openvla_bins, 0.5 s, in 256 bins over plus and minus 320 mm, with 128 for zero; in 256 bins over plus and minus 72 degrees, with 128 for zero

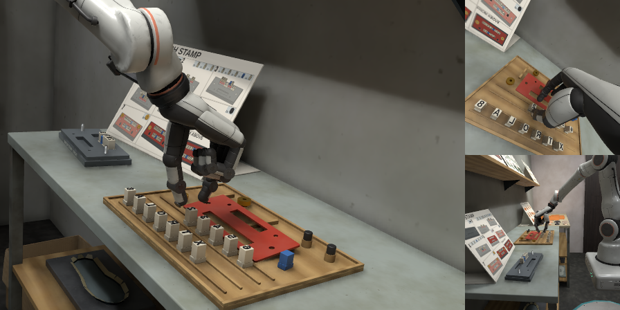R -63 69 908, -11 96 27, 81 -7 58, 8, tips 29 44 177, 30 89 178, 7 58 91, -14 54 83, -30 53 77. Base. Camera 388, 12 -95 -27

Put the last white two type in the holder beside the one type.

128 128 129 128 128 128 17 128 128 128 128 128 128 128 128 128 128 128 128 128 128 128 128 128 128
